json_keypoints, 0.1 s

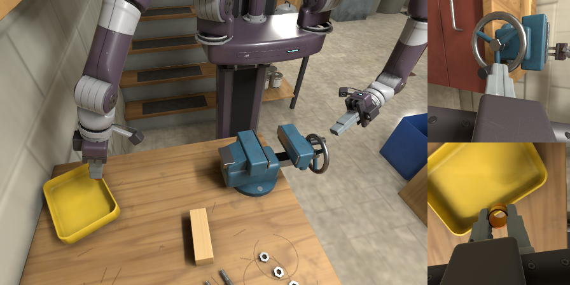R 443 -582 91, 1 -31 -95, -100 -2 0, 24. L 450 94 96, 33 -85 -40, -20 -48 85, 0. Camera 889 -377 581, -69 16 -71, 22 98 0
{"right": {"points": [441.7, -544.9, 205.7, 464.4, -581.3, 91.5, 420.8, -581.9, 91.3]}, "left": {"points": [409.7, 196.2, 144.6, 447.8, 89.0, 105.0, 451.8, 98.6, 87.9]}}

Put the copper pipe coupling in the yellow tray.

{"right": {"points": [438.4, -579.1, 183.8, 449.7, -616.6, 69.9, 429.5, -616.7, 69.7]}, "left": {"points": [409.8, 196.2, 144.3, 447.9, 89.0, 104.9, 451.8, 98.5, 87.8]}}
